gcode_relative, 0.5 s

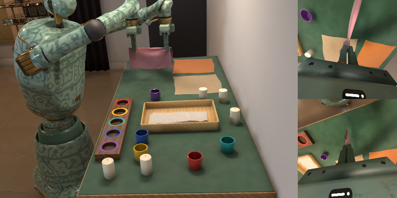R 458 156 1000, -1 -1 -100, -18 98 -1, 2. L 624 188 1002, 0 0 -100, -16 99 0, 6. Base. Camera 1029 -1317 1467, -30 85 -44, 95 29 -8

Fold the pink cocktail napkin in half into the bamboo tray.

T1 G91 G1 X0.0 Y0.0 Z0.0 A0.0 B0.0 C0.0 S2.2
T2 G91 G1 X0.0 Y0.0 Z0.0 A0.0 B0.0 C0.0 S0.0
M100 (base) 22.7 -34.6 0.3
